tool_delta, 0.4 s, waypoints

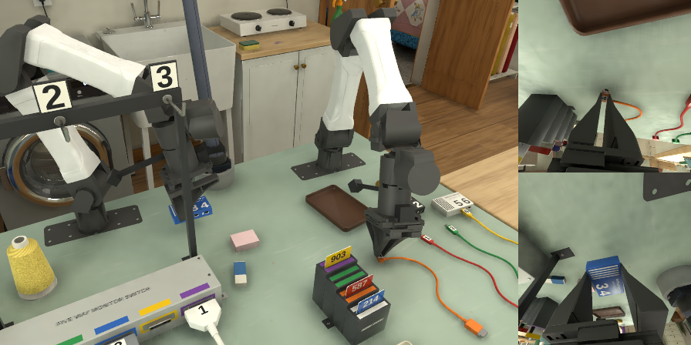R -160 542 686, 23 97 2, -38 7 92, 49. L 243 587 617, 0 92 -40, 98 8 17, 10. Camera 607, 0 55 84, 100 -1 0

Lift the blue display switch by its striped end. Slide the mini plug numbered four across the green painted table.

R464504548491512518490 L507503502499499498490
